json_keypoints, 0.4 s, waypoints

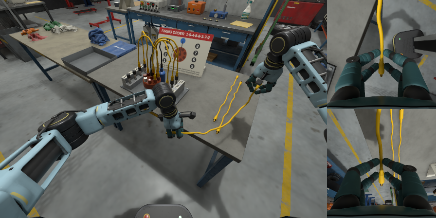R 573 -419 225, 18 -19 -96, 71 71 0, 4, tips 18 -11 130, 19 9 129, -19 12 131, -19 -13 131. L 421 -63 100, -5 -28 -96, -99 17 0, 4, tips 18 10 129, 19 -9 129, -19 -12 130, -19 12 130. Base. Head 0 49. Camera 132 -1 589, 66 0 -75, 0 -100 0
{"right": {"points": [551.0, -396.7, 340.5, 564.7, -427.7, 224.8, 581.3, -411.0, 224.7], "thumb": [18.5, -10.7, 129.6], "index": [18.6, 9.0, 129.3], "middle": [-18.6, 12.2, 130.6], "ring": [-18.6, -12.8, 130.5]}, "left": {"points": [426.5, -29.6, 215.2, 409.2, -61.0, 100.1, 432.4, -65.0, 100.1], "thumb": [18.4, 10.4, 129.5], "index": [18.6, -9.3, 129.1], "middle": [-18.6, -12.4, 130.4], "ring": [-18.6, 12.5, 130.4]}, "base": [0.0, 0.0, 0.000], "head": [-0.002, 0.851]}

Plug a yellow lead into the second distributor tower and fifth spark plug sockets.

{"right": {"points": [551.5, -397.1, 340.3, 566.4, -426.8, 224.5, 580.5, -412.6, 224.4], "thumb": [18.5, 7.3, 120.6], "index": [18.6, -16.9, 113.4], "middle": [-18.6, -18.8, 112.6], "ring": [-18.6, 18.3, 112.5]}, "left": {"points": [426.7, -29.8, 215.2, 411.1, -61.5, 100.1, 430.8, -64.9, 100.1], "thumb": [18.4, -8.6, 119.4], "index": [18.6, 18.7, 111.2], "middle": [-18.6, 20.6, 110.3], "ring": [-18.6, -20.7, 110.2]}, "base": [21.9, 121.1, -0.130]}
